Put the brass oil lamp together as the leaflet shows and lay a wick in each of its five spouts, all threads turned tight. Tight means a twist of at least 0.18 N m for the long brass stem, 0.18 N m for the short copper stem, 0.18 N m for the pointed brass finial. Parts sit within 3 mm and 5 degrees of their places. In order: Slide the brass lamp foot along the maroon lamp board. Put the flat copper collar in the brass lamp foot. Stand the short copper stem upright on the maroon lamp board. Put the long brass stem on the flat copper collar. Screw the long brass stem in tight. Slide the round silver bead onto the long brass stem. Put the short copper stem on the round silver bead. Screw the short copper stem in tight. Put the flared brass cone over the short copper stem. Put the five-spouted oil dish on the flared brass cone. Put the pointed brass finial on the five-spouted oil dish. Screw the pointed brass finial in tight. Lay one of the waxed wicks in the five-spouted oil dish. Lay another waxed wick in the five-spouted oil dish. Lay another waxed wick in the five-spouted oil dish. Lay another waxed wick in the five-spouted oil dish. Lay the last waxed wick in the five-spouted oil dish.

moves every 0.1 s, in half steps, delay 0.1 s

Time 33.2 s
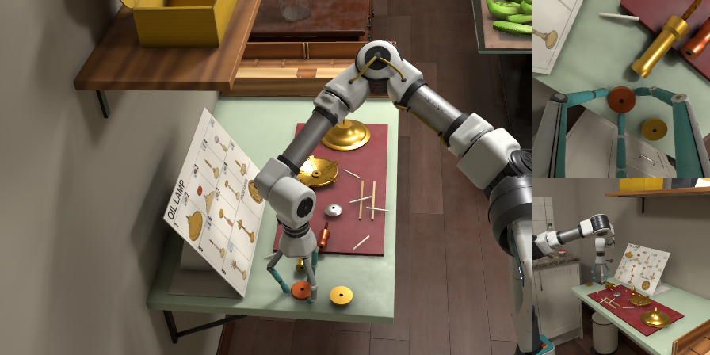C541 R489826522500600500600500493053t500468699i529516700m472516700e543714581

Rt500504499i492496498m507496498
Rt500511497i484491496m515491496
Rt500516496i478488494m521488494
hold
hold
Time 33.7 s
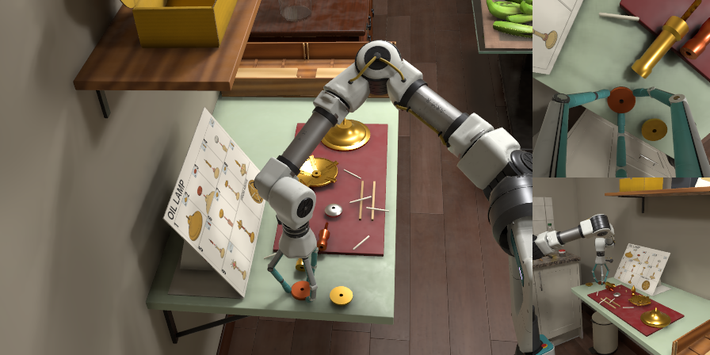C541 R489827522500600500600500493050t500469699i527516699m473516699e543714581

hold
R502484499i480488494
R503468500
R507442518
R514426543
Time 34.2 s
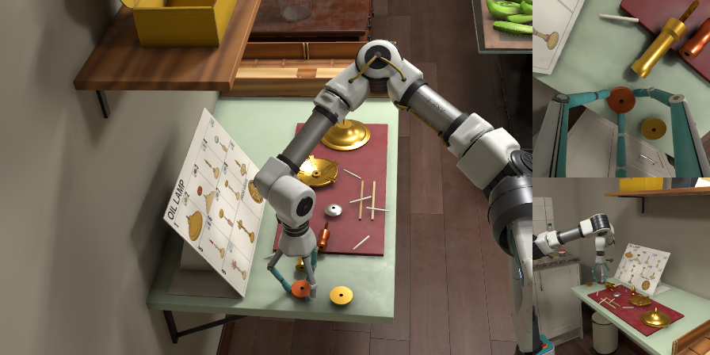C541 R489824522500600500600500493049t500469699i527516699m473515699e545712582

R524428588e587500564
R534442626e608524580
R543454653e627540588
R544458662e628552580
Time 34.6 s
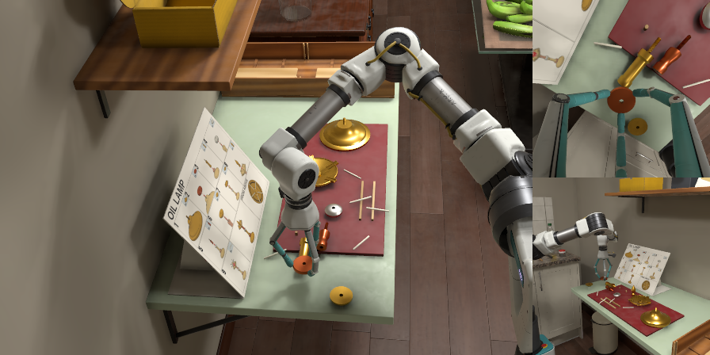C541 R493813538500600500600500493049t500469699i527516699m473515699e563714594

R544460662
R543460660
R543462660
R544466662
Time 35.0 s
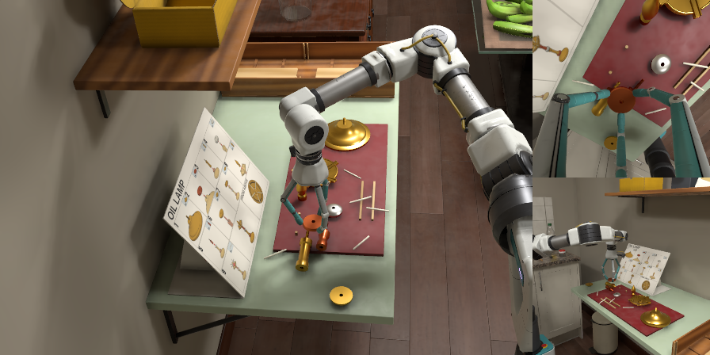C541 R501806567499600499600501493049t500469699i527516699m473515699e584724605

R546470663
R544474664
R542476666m521490494
R544480667
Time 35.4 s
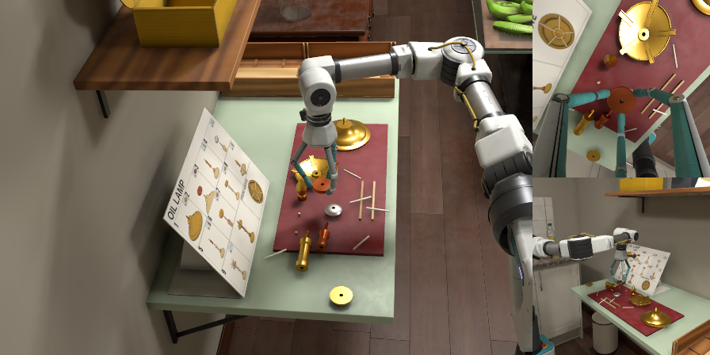C541 R508802595499600499600501493049t500469699i527516699m473515699e599737609

R544484667
R545486666
R545488666
R547490668
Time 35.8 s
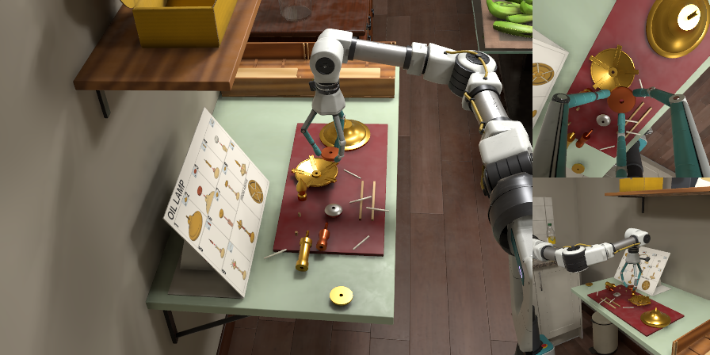C541 R516800624500600498600500493049t500470698i527516699m473516699e603744610

R547492668
R545494666e472456500
R540496650e459450497
R534500626
